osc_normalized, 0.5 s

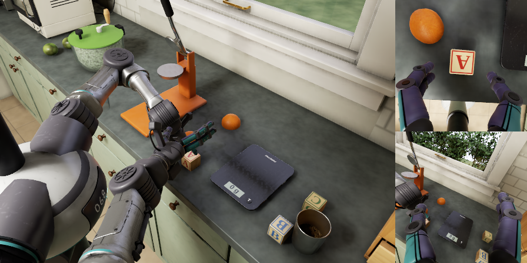R 294 81 354, 43 90 -7, 84 -37 39, 83, tips 0 -50 96, 8 49 97, -8 49 97. L 271 303 93, 29 28 -92, 71 -71 0, 64, tips 0 38 96, 8 -37 97, -8 -37 97. Camera 323 -364 748, -2 74 -67, 100 2 0

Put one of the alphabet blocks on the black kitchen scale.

[0.000, 0.000, 0.000, 0.000, 0.000, 0.000, -1.00, 0.000, 0.000, 0.000, 0.000, 0.000, 0.000, 0.000, 0.000, 0.000, 0.060, 0.030, -0.308, 0.001, 0.014, -0.013, -0.55, 0.000, 0.000, 0.000, 0.000, 0.000, 0.000, 0.000, 0.000, 0.000]
